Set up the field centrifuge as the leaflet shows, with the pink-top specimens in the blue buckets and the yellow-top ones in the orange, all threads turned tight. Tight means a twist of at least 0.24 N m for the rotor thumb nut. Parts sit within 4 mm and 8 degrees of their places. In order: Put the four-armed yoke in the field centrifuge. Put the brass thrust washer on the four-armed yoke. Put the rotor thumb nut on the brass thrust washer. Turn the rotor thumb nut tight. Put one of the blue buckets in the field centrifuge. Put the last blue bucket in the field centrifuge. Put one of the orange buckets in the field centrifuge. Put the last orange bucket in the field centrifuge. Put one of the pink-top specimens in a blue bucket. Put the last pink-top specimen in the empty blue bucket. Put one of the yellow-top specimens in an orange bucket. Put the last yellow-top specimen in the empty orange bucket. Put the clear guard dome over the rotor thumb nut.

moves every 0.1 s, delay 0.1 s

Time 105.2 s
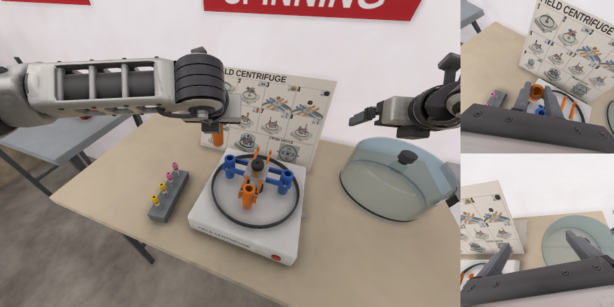C543 R591565346513570570598500482110e627547254 L495563348502571570600500497026e419527301 E499544

L553500502500499499500
L552499503
L544505502500500500500
L530515501
L516516501
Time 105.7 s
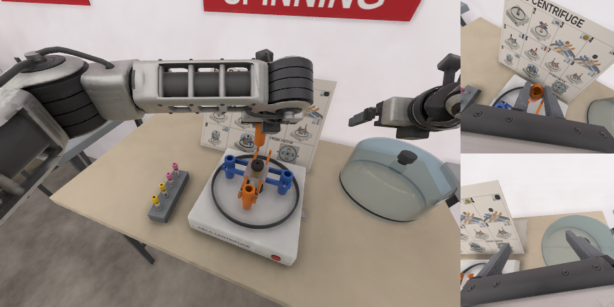C543 R591565346513571570598500482110e627547253 L522565350501571570600501499026e448527306 E499544

L505509501
hold
hold
L500499500
hold
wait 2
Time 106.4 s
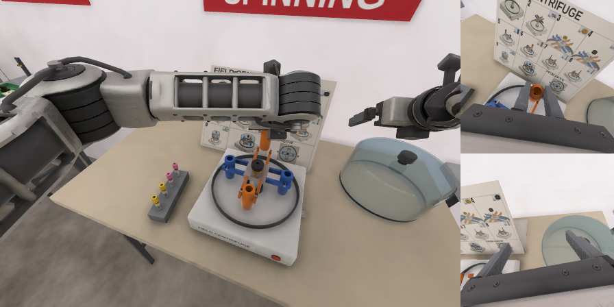C543 R591565346513570570598500482110e627547253 L524569350501571571600500498026e452529306 E499544

L500499500
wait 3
L500510500501500501500
L501520499501501501500
L501528499
L500530500
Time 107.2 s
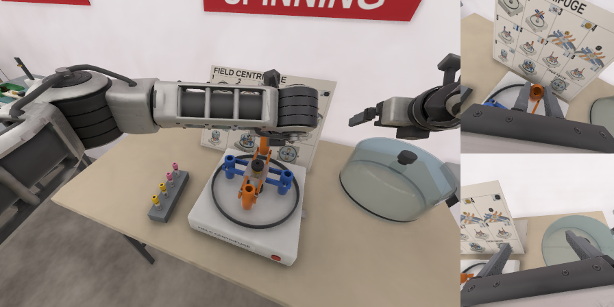C543 R591565346513570570598500482110e627547253 L524576350501570571600501498026e452533306 E499544

L500525500
L500518500
L500513500
L500509500
L500505500
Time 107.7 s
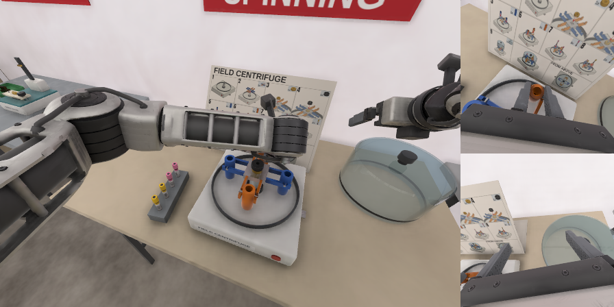C543 R591565346513570570598500482110e627547253 L525585350501570571600501498026e453538305 E499544

hold
hold
L500501500501500500521
hold
hold
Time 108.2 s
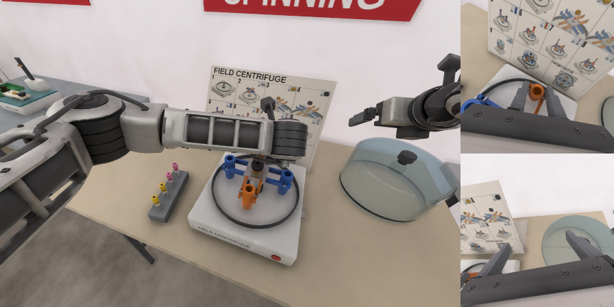C543 R591565346513570570598500482110e627547253 L524586350501570572600501498047e453538305 E499544

hold
L500498500
L500490500
L497480500500501500500
L485474499500503500500
L471474498499504500500
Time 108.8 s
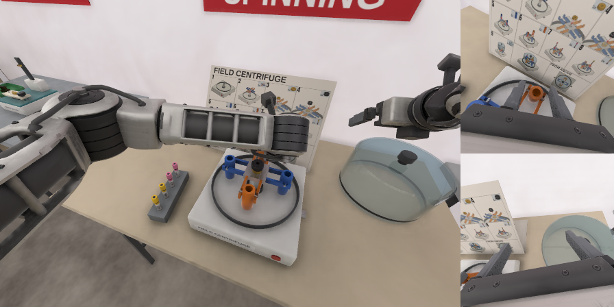C543 R591565346513570570598500482110e627547253 L524582350501570572600501497047e452536306 E499544

L459487497499506500500
L452501496500508500500e443494494
L448508496500508500500
L448507496499508500500
L448508496499508500500
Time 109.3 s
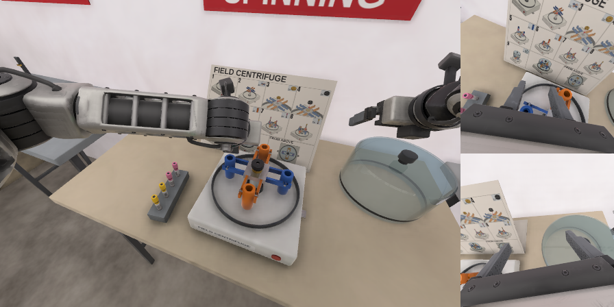C543 R591565346513570570598500482110e627547253 L502576348510570571599501485047e424531303 E499544

L448508496500508500500
L449508496500508500500e447500465
L449508496499507500500e451497461
L448509495499507500500e454497456
L451510496499507500500
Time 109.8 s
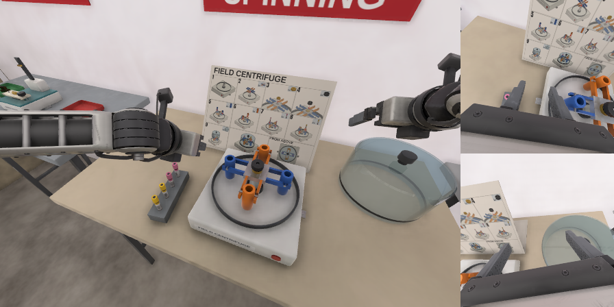C543 R591565346512570570598500482110e627547253 L473581345521570568595501470047e394532285 E499544

L465516497500505500500
L480522498500503500500
L492517500
hold
hold
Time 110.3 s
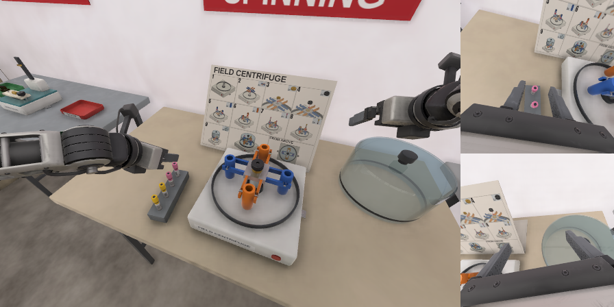C543 R591565346513570570598500482110e627547253 L457589344527571565592500462047e382534271 E499544

hold
L503509506500500500487
L505518511
L504524511
L503524507
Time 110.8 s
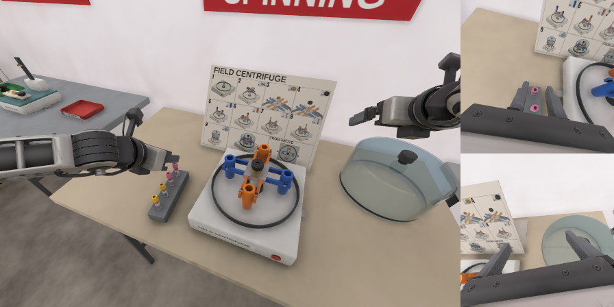C543 R591565346513570570598500482110e627547254 L458593346527571565592500462034e384536273 E499544

L502520503e504506505
L501515501
L500508501
hold
L500500500
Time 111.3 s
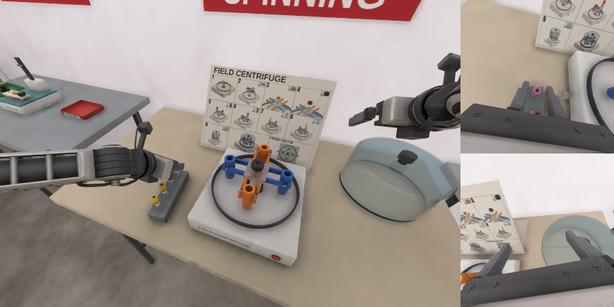C543 R591565346513570570598500482110e627547253 L459603348527571565592500462034e386541276 E499544

hold
hold
hold
L500500500500500500478
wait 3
L500495500
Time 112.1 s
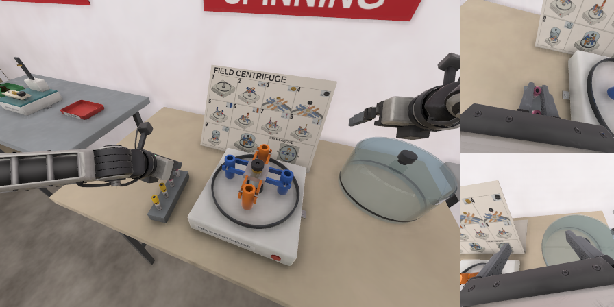C543 R591565346513570570598500482110e627547253 L459603348527571565592500462015e386541276 E499544

L500487500500500500497
L500474500
L501461500
L504453499
Re500500500 L509451497500501500500e500475501
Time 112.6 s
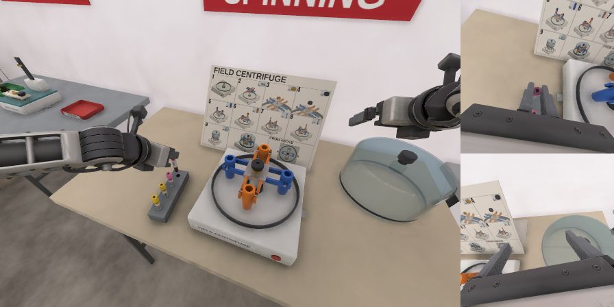C543 R591565346513570570598500482110e627547253 L459589348527571566592500462015e385536275 E499544

L515452495500502500500
L522455494500503500500
L531461492500504500500
L538468489500504500500
L543476487500505500500e524484523
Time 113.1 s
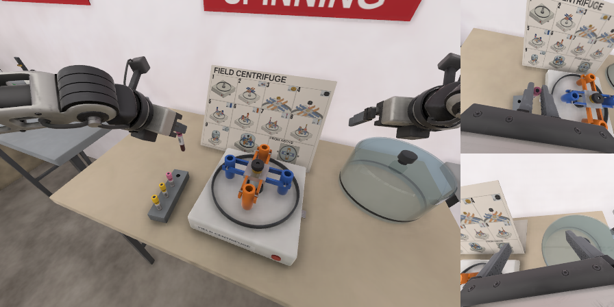C543 R591565346513570570598500482110e627547253 L472565345530571564590500457015e388524279 E499544

L547484486500506500500e529485525
L549491486500506500500e533490526
L550496486500506500500e534493525
L550499485500506499500e537494523
L550500485500506499500
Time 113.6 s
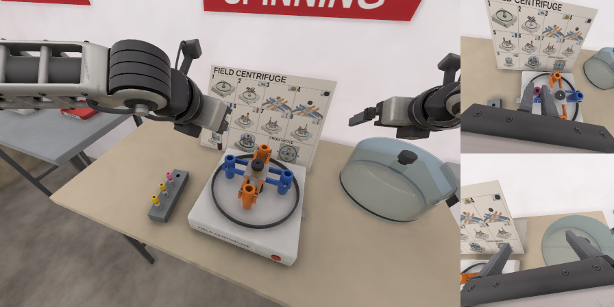C543 R591565346513570570598500482110e627547253 L498559337537571560585500448015e404518292 E499544

L550500485500506500500
L551500484500506500500
L551500484501506500500e545495513
L550500485501506500500
L541505488500505500500
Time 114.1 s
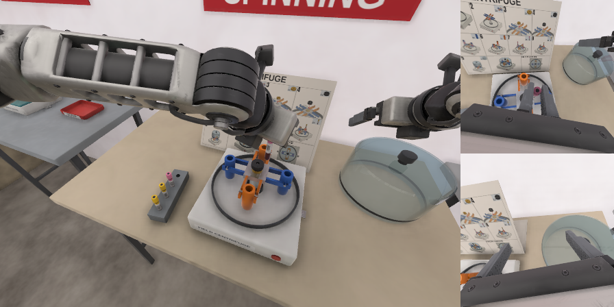C543 R591565346513570570598500482110e627547254 L529559328544570556578501438015e433515304 E499544

L527515491500503499500
L513517495500502499500
L505508498
hold
hold
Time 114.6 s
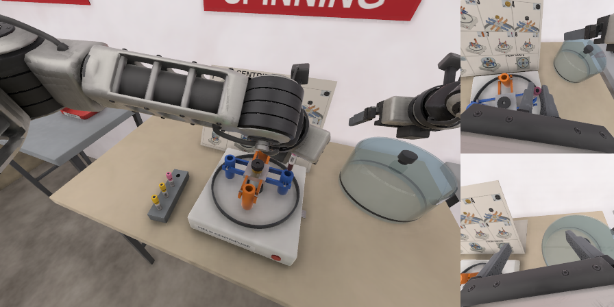C543 R591565346513570570598500482110e627547253 L537564325546570554576500435015e440519305 E499544

hold
hold
hold
L499501501
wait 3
L500509499
L500517499
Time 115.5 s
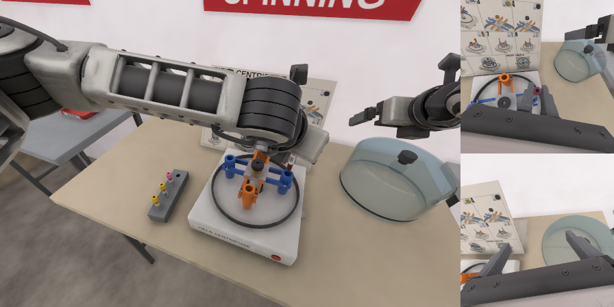C543 R591565346513570570598500482110e627547253 L536564325546570554576500435015e440519305 E499544

L501521500
L501521500
L500521500e502510501
L500520500e501510501
Re499502501 L500517500e502509501
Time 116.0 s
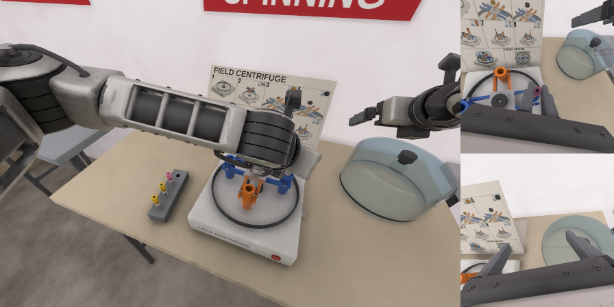C543 R591565346513570570598500482110e627547253 L537575325546570554576500435015e441525306 E499544

L500513499
L500506500
hold
hold
hold
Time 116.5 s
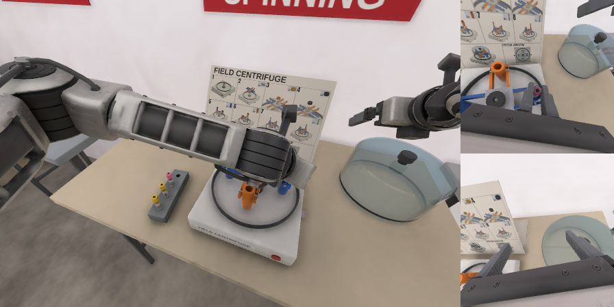C543 R591565346513570570598500482110e627547254 L537580325547570554576500435015e441528306 E499544

L499502500500500501519
hold
hold
hold
L500495500
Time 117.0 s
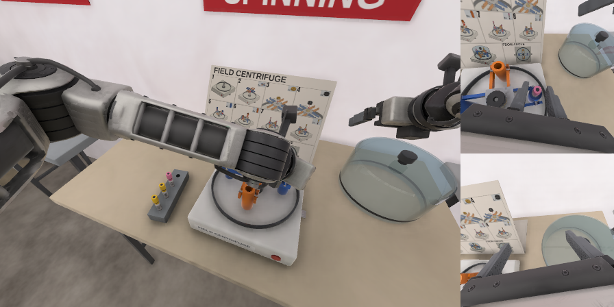C543 R591565346513570570598500482110e627547254 L536581325546570554576501435034e441528306 E499544

L500486500
L493479501500498500500
L481476502499496500500
L469485504498495500500
L461499505499494500500e469494494
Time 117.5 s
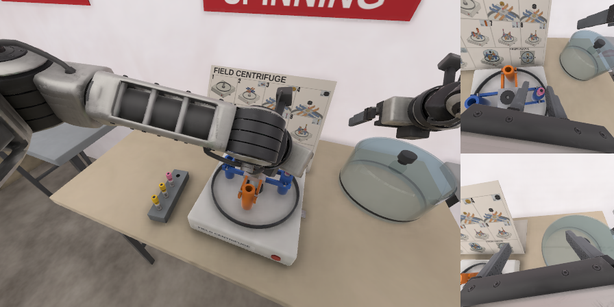C543 R591565346513570570598500482110e627547254 L531572326544571556578500438034e437524305 E499544

L457509505499492501500
L456511505498492501500
L456512506498492501500
L456512506498493501500
L456512505498493501500e467503485
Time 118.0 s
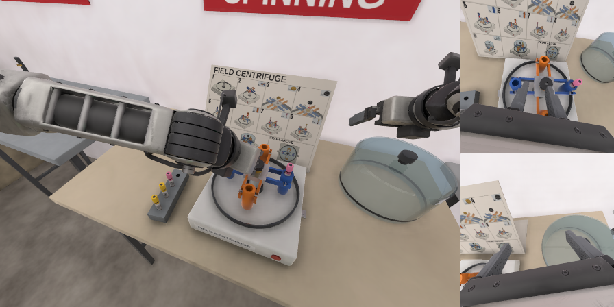C543 R591565346513570570598500482110e627547254 L507576329535573559586499450034e419524301 E499544

L456512505498492501500e467502483
L456511505499492501500e468505481
L456511505499492501500e468504479
L457511505498492501500
L457512505498493501500
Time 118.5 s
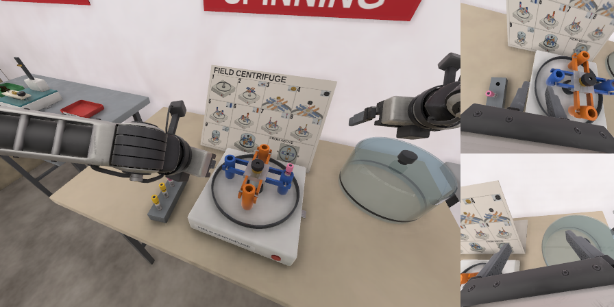C543 R591565346513570570598500482110e627547254 L483583331525575561593499463034e400527291 E499544

L456512504498493501500
L456511504498492501500e476502474
L460510505499493501500e480501476
L466508505499494501500e485502480
L476507502499496501500e489501485
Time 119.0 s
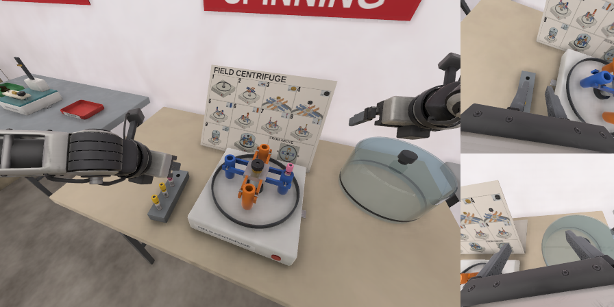C543 R591565346513570570598500482110e627547254 L460588334516577562597500476034e386529277 E499544

L490503501
L499500500500499500500
hold
L500500500
L501505504
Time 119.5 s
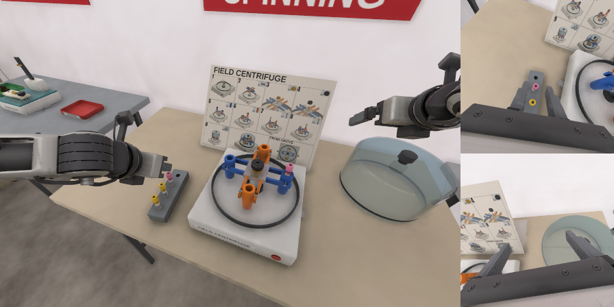C543 R591565346513570570598500482110e627547254 L455589334514578562598500479034e383529273 E499544

L502514509
L503521511
L502524510
L501522506
L501518502
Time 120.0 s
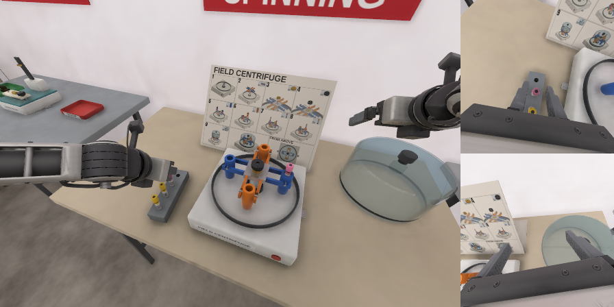C543 R591565346513570570598500482110e627547254 L456600338514578561598500479034e386534277 E499544

L501512501
L500505500
hold
hold
L500500500
L500500500500500500478
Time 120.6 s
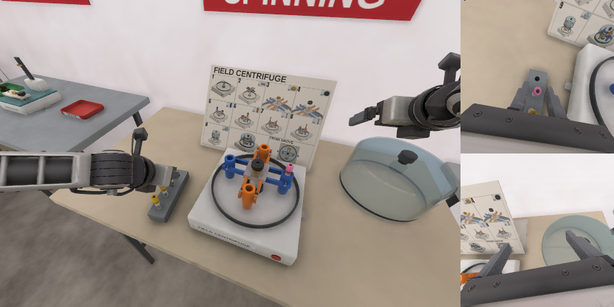C543 R591565346513570570598500482110e627547254 L456603339514578561598500479034e387536277 E499544

hold
hold
hold
L500495500
L500486500e500490500
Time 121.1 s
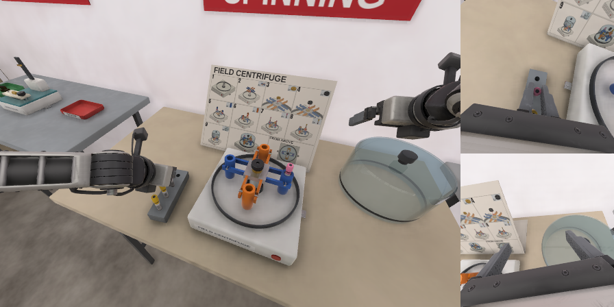C543 R591565346513570570598500482110e627547254 L456603339514578561598500479015e387536277 E499544

L501472500
L502458500
L506451500500501500500
L514450500e504473504
L525454500500502500500
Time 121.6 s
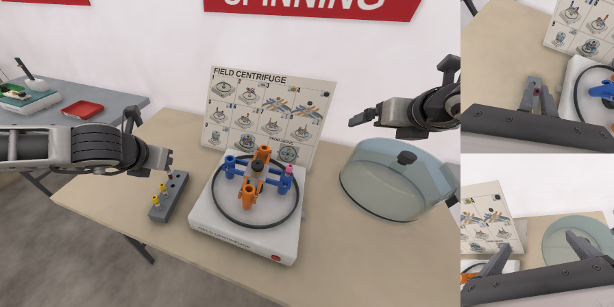C543 R591565346513570570598500482110e627547253 L458586339514578562598500478015e386528276 E499544

L535461501500503500500
L543471501500504500500
L549480500500505500500
L553485500500505500500e540486529
L554488500500505500500e544487527
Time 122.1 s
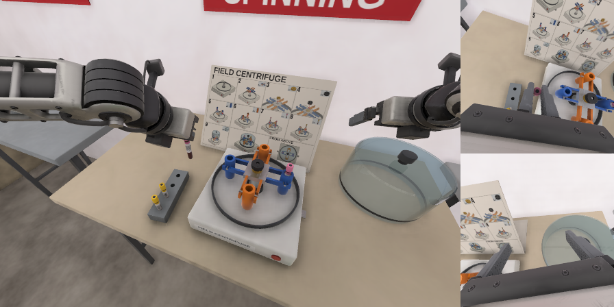C543 R591565346513570570598500482110e627547254 L478567339518578560596500472015e398517288 E499544

L548493499500504500500e540493522
L537501499500503499500e531497515
L523504500500502499500e519501509
L510502500
hold
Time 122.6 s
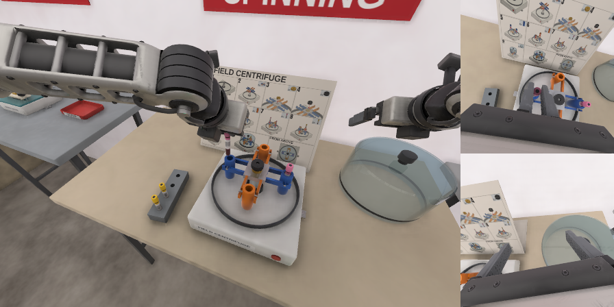C543 R591565346513571570598500482110e627547254 L500564339522578559594500466015e417513298 E499544

hold
L499508500
L500516501
L500520501
L500521500
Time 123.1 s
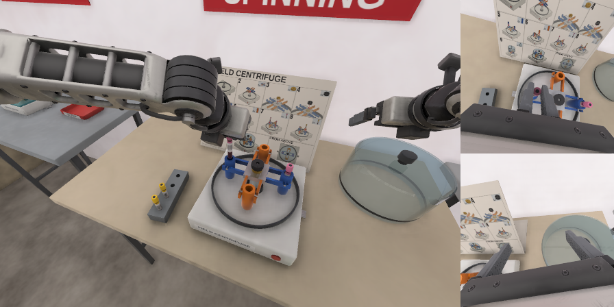C543 R591565346513570570598500482110e627547254 L501568339522578559594500465015e418516299 E499544

L500522499
L500521499
L500517500
L500513500
L500507500
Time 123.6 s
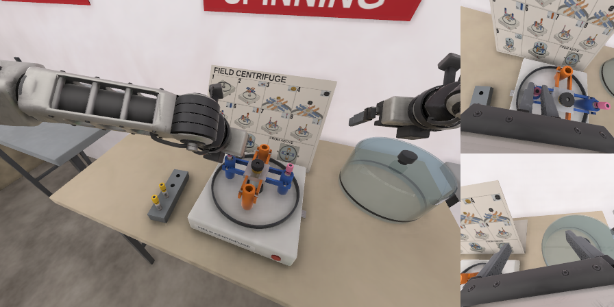C543 R591565346513570570598500482110e627547254 L501580339522578559594500465015e418523301 E499544

hold
hold
L500502500500500500519
hold
hold
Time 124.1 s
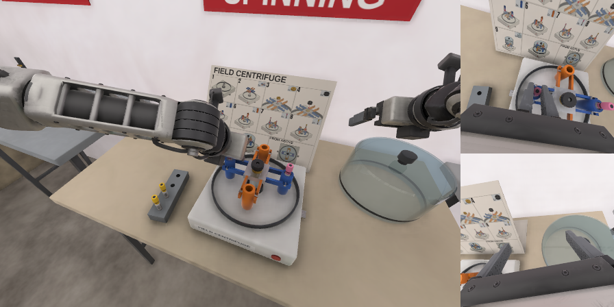C543 R591565346513570570598500482110e627547254 L501581339522577559594499465034e418524301 E499544

hold
L500494500e499491499
L500484500e498486498
L493479497
L481480494500499500500
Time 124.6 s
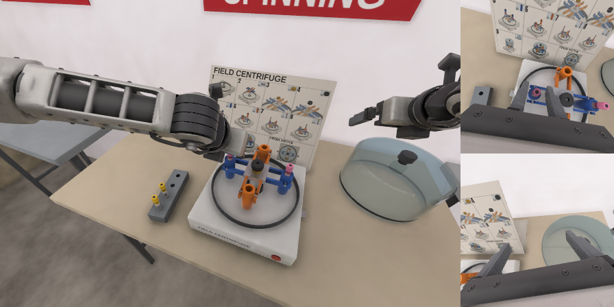C543 R591565346513570570598500482110e627547254 L501577339523577559594499465034e418521300 E499544

L470491492500497500500
L463505490500496500500
L460515488500497501500
L460518488500497500500e466508478
L460518488500497500500
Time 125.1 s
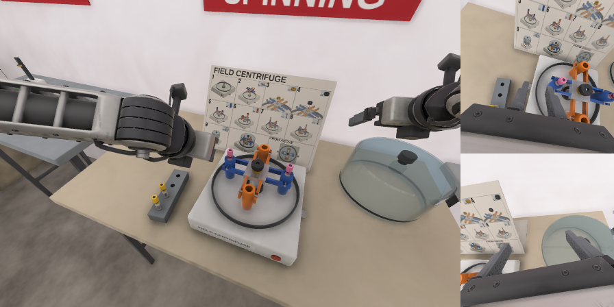C543 R591565346513570570598500482110e627547253 L482577333519577560595500470034e403521292 E499544

L460517488500496501500
L460518488499496501500
L460517488499497500500
L463516489500497500500e475507467
L469514491500497500500e481506471
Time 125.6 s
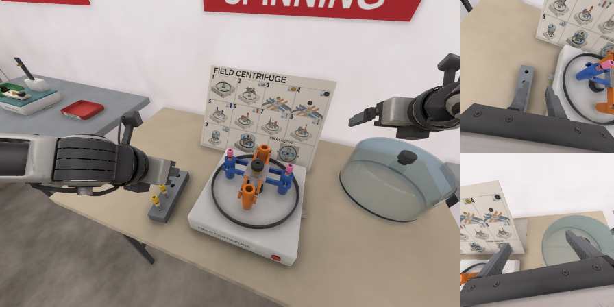C543 R591565346513570570598500482110e627547253 L460587326515578561597500476034e386527276 E499544

L480509494e487505479
L491504497
hold
hold
hold
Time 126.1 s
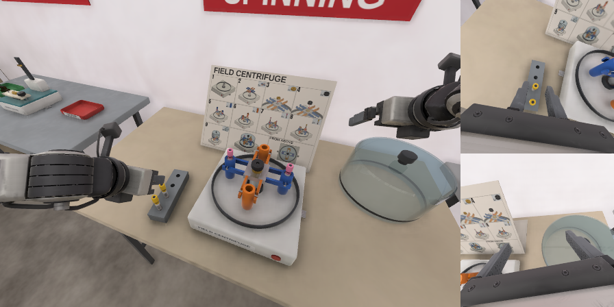C543 R591565346513570570598500482110e627547254 L453590324514578561598500478034e380528267 E499544

L501509507
L503519512
L503524511
L502523508
L501520505
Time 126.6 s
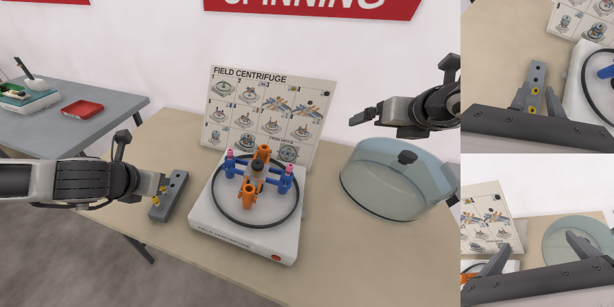C543 R591565346513570570598500482110e627547254 L454599328514578561598500478034e382533271 E499544

L500516502
L500509500
hold
hold
hold
L500500500500500500478
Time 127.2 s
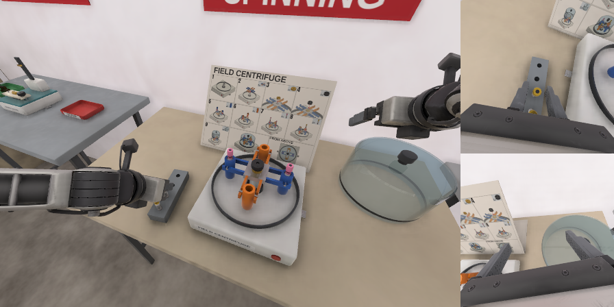C543 R591565346513570570598500482110e627547254 L454603329514578561598500478034e383535272 E499544

hold
hold
hold
L500494500e501494501
L500485500
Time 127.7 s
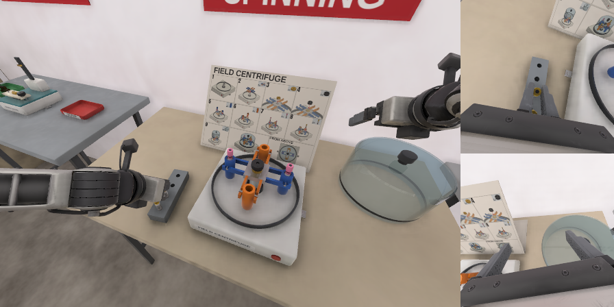C543 R591565346513570570598500482110e627547254 L454603329514578561598500478015e383535272 E499544

L501472499
L502458499
L508450498500501500500e500476498
L516450496500502500500e506474505
L527455494500504500500e513475514
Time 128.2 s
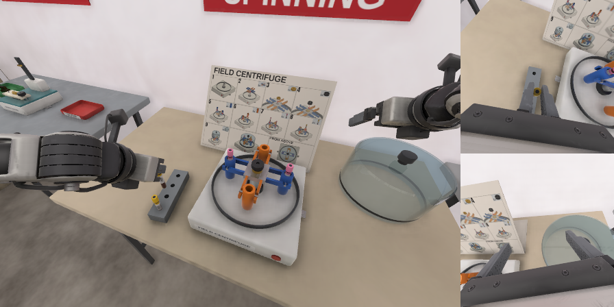C543 R591565346513570570598500482110e627547254 L457583328515578561597500477015e382526271 E499544

L538463491500506500500
L546473489500507500500
L550483488500508500500
L552488487500508500500e540485533
L554491486500508500500e544484531
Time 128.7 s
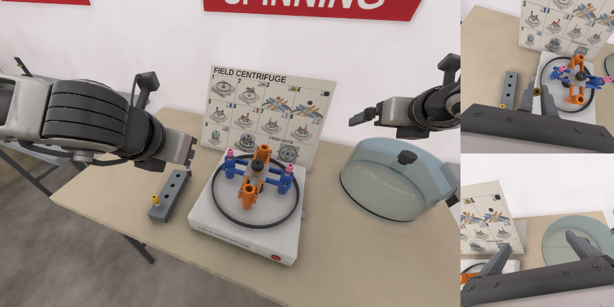C543 R591565346513570570598500482110e627547254 L480567323522578559594500465015e394515284 E499544

L554492487500509500500e547486527
L554492487500509499500e547488522
L548495488500507499500e543494518
L537502490500506500500e535500513
L523505494500504500500
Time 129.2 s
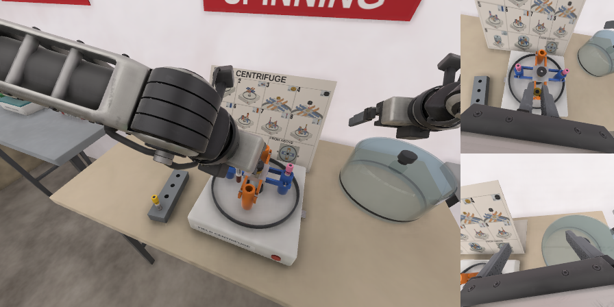C543 R591565346513570570598500482110e627547254 L508563316530578555588500452015e420508298 E499544

L510503498
hold
hold
L500509500
L500517499
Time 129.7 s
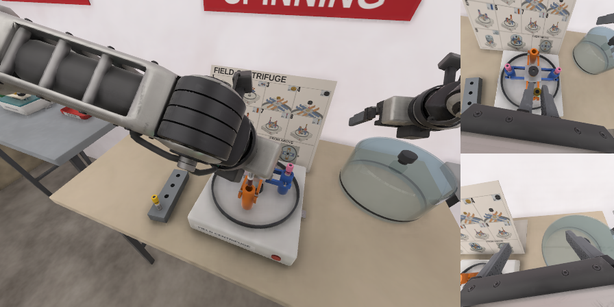C543 R591565346513570570598500482110e627547254 L512565315532578554586500450015e426509300 E499544

L500521499
L500521500501500499500
L500521500
L500520500500500500500
L500517500e504506502
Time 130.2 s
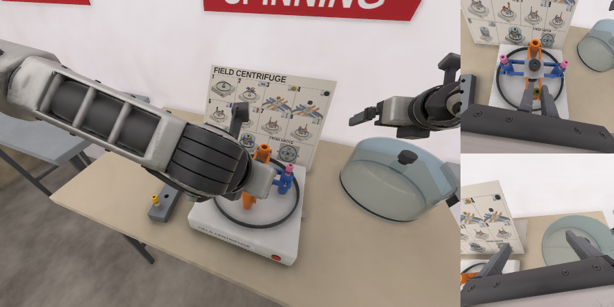C543 R591565346513570570598500482110e627547254 L512576314532577555586500450015e427516302 E499544

L499512500e502504501
L500506500
hold
hold
R486497498500497500460 L500502500499500500519
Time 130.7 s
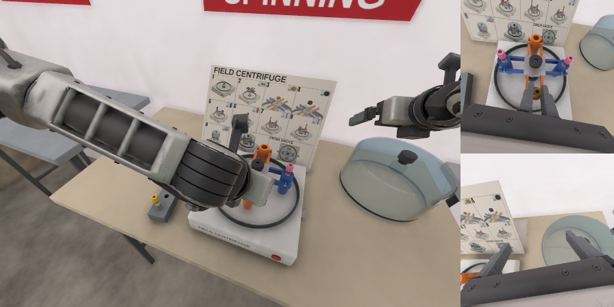C543 R591565346513570570598500482110e627547254 L512580315532577555586500450015e428518303 E499544

R470494495500493500460 L499500500
R456497492500489500460 L499491501500500500500
R448502490500487500464 L498481500
R445505489499486500500 L490474502500498500500
R444505489499486500500 L479471506501495500500
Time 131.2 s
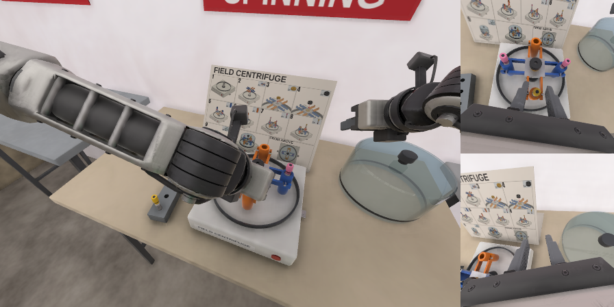C543 R570564342500571571600500500034e623553261 L511575315532577555587500450034e426516302 E499544

R444505488500486500500 L467481509501493500500e471486486
R445505488500486500500 L460493511501492500500
R445505489500487500500 L457498511501491500500
R444505489500487500500 L456499511501491500500
R444505488500486500500 L456498511501491500500e464503477
